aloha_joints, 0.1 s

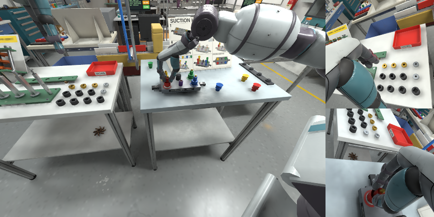R joints 114 87 -69 124 86 -62 15, 621 -384 80, 0 0 -100, 91 41 0, 9, tips 21 42 153, 33 70 154, 9 72 154. L joints 138 24 -74 99 68 -98 70, 768 -45 265, 0 0 -100, -100 0 0, 119, tips 22 14 152, 30 -130 154, 6 -130 154. Torso joints 287. Base. Camera 239 -50 379, 55 -44 -71, -62 -78 0
[2.405, 0.424, -1.290, 1.725, 1.190, -1.713, 1.218, 1.00, 0.022, 0.014, 0.152, 0.030, -0.130, 0.154, 0.006, -0.130, 0.154, 1.993, 1.522, -1.201, 2.171, 1.499, -1.085, 0.262, 0.07, 0.021, 0.042, 0.153, 0.033, 0.070, 0.154, 0.009, 0.072, 0.154, 0.287, 0.000, 0.000, 0.000]

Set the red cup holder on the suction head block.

[2.405, 0.423, -1.290, 1.724, 1.190, -1.713, 1.217, 1.00, 0.022, 0.014, 0.152, 0.030, -0.130, 0.154, 0.006, -0.130, 0.154, 1.990, 1.519, -1.195, 2.213, 1.378, -1.128, 0.480, 0.00, 0.022, 0.055, 0.149, 0.032, 0.064, 0.153, 0.009, 0.065, 0.151, 0.287, 0.000, 0.000, 0.000]
